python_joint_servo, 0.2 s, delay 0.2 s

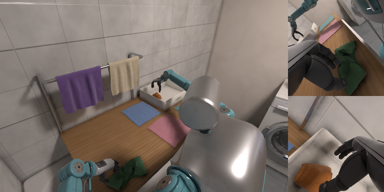R joints 99 44 -64 35 72 -57 -3, 734 -512 125, 10 -1 -99, 98 -15 10, 79, tips 16 0 124, 21 94 125, 4 94 125. L joints 56 79 -38 117 123 -73 -60, 403 274 98, 0 -14 -99, 1 99 -14, 37, tips 15 -21 125, 21 -73 126, 4 -72 125. Torso joints 184. Base. Camera 30 456 762, 57 -64 -51, -75 -66 -1
right.servo_j([1.724, 0.766, -1.117, 0.618, 1.254, -0.988, -0.054])
right.gripper.move(0.079)
right.move_thumb(0.016, 0.000, 0.124)
right.move_index(0.021, 0.094, 0.125)
right.move_middle(0.004, 0.094, 0.125)
left.servo_j([0.978, 1.386, -0.660, 2.047, 2.146, -1.276, -1.044])
left.gripper.move(0.037)
left.move_thumb(0.015, -0.021, 0.125)
left.move_index(0.021, -0.073, 0.126)
left.move_middle(0.004, -0.072, 0.125)
torso.move(0.184)
base.move(0.000, 0.000, 0.000)

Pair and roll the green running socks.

right.servo_j([1.784, 0.837, -1.114, 0.713, 1.244, -1.141, -0.030])
right.move_middle(0.004, 0.093, 0.125)
